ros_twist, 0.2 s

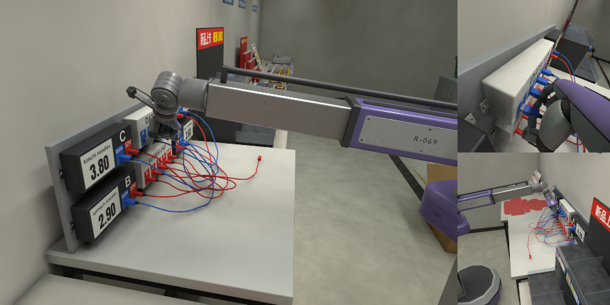R 817 -405 1019, 40 -8 -91, -35 -94 -7, 0, tips 18 34 104, 19 62 104, 7 33 70, -8 28 64, -18 30 57. Base. Camera 771 468 1354, -19 -90 -39, -98 20 2

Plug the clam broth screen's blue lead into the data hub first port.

twist: {linear: {x: -0.006, y: 0.004, z: 0.000}, angular: {x: 0.00, y: 0.00, z: 0.00}}
gripper: {position: 0.002}
thumb: {thumb_x: 0.000, thumb_y: -0.015, thumb_z: 0.005}
index: {index_x: -0.005, index_y: 0.012, index_z: 0.000}
middle: {middle_x: 0.000, middle_y: 0.000, middle_z: 0.000}
ring: {ring_x: 0.000, ring_y: 0.000, ring_z: 0.000}
little: {little_x: 0.000, little_y: 0.000, little_z: 0.000}
cmd_vel: {linear: {x: 0.000, y: 0.000}, angular: {z: 0.00}}
